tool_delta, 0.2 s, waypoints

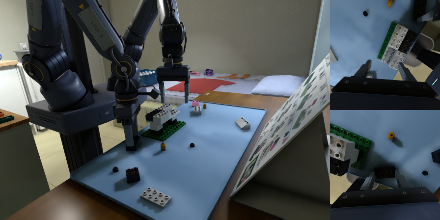R -124 308 607, 0 100 0, -10 0 -100, 57. L 20 234 747, 0 100 0, -97 0 26, 78. Base. Camera 346, -2 34 94, 100 7 0

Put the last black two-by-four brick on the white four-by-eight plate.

R500500500500500500490 L499487501500500488500 B500500500
